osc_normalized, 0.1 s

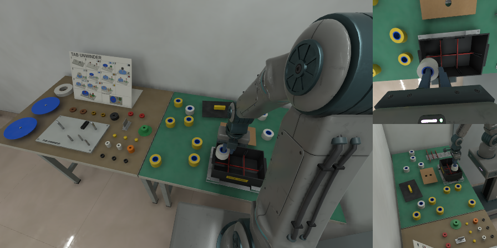R 394 54 968, 1 0 -100, -6 -100 0, 20. Base. Camera -1 163 1571, 64 11 -76, 17 -99 0

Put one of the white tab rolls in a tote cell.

[-0.047, -0.012, -0.028, 0.000, 0.000, 0.000, 0.66, 0.000, 0.000, 0.000]
